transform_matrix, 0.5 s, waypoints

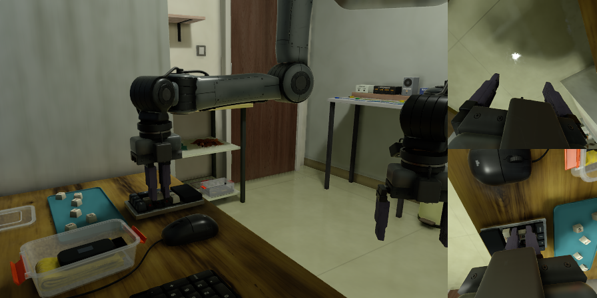R 299 -499 49, 0 0 -100, 70 -71 0, 17. L 320 -10 19, 0 0 -100, 0 -100 0, 94. Base. Camera 910 -208 308, -94 -23 -24, -23 97 -1
right matrix: 0.713 0.701 -0.001 0.299 0.701 -0.713 0.001 -0.499 0.000 -0.001 -1.000 0.049; gripper: 0.017
left matrix: 1.000 0.000 0.000 0.320 0.000 -1.000 0.000 -0.010 0.000 0.000 -1.000 0.019; gripper: 0.094
base: 0.000 0.000 0.000

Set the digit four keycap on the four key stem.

right matrix: 0.714 0.700 0.000 0.299 0.700 -0.714 0.001 -0.500 0.001 -0.001 -1.000 0.045; gripper: 0.012
left matrix: 1.000 0.000 0.000 0.321 0.000 -1.000 0.000 -0.010 0.000 0.000 -1.000 0.019
base: -0.001 0.000 0.000
